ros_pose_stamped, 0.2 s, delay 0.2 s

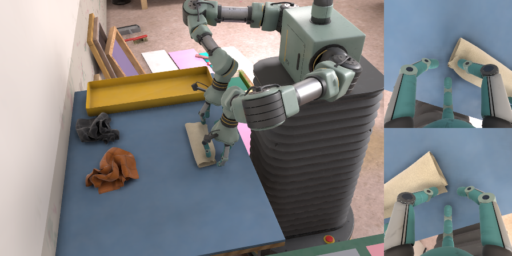R 399 -54 30, 27 0 -96, -81 -53 -23, 43, tips 0 -30 147, 25 14 147, -25 15 147. L 416 169 31, 27 0 -96, 85 -46 24, 43, tips 0 30 147, 26 -15 146, -25 -15 147. Base. Camera 619 1151 961, -10 -78 -62, -98 16 -5
right_pose: {position: {x: 0.3994, y: -0.0545, z: 0.0296}, orientation: {x: -0.868, y: 0.478, z: -0.119, w: 0.067}}
right_gripper: {position: 0.0433}
right_thumb: {thumb_x: 0.0000, thumb_y: -0.0305, thumb_z: 0.1466}
right_index: {index_x: 0.0255, index_y: 0.0144, index_z: 0.1467}
right_middle: {middle_x: -0.0253, middle_y: 0.0147, middle_z: 0.1466}
left_pose: {position: {x: 0.4162, y: 0.1686, z: 0.0310}, orientation: {x: 0.847, y: 0.513, z: 0.117, w: 0.069}}
left_gripper: {position: 0.0435}
left_thumb: {thumb_x: 0.0000, thumb_y: 0.0304, thumb_z: 0.1466}
left_index: {index_x: 0.0256, index_y: -0.0146, index_z: 0.1464}
left_middle: {middle_x: -0.0254, middle_y: -0.0147, middle_z: 0.1465}
base: {forward: 0.0000, left: 0.0000, turn_left: 0.000}

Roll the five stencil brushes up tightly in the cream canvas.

right_pose: {position: {x: 0.3876, y: -0.0578, z: 0.0305}, orientation: {x: -0.872, y: 0.481, z: -0.076, w: 0.044}}
right_gripper: {position: 0.0451}
right_thumb: {thumb_x: 0.0000, thumb_y: -0.0305, thumb_z: 0.1465}
right_index: {index_x: 0.0275, index_y: 0.0153, index_z: 0.1468}
right_middle: {middle_x: -0.0271, middle_y: 0.0158, middle_z: 0.1467}
left_pose: {position: {x: 0.4051, y: 0.1714, z: 0.0319}, orientation: {x: 0.852, y: 0.516, z: 0.076, w: 0.046}}
left_gripper: {position: 0.0454}
left_thumb: {thumb_x: 0.0000, thumb_y: 0.0314, thumb_z: 0.1466}
left_index: {index_x: 0.0266, index_y: -0.0151, index_z: 0.1462}
left_middle: {middle_x: -0.0271, middle_y: -0.0157, middle_z: 0.1466}
base: {forward: 0.0001, left: 0.0000, turn_left: 0.000}
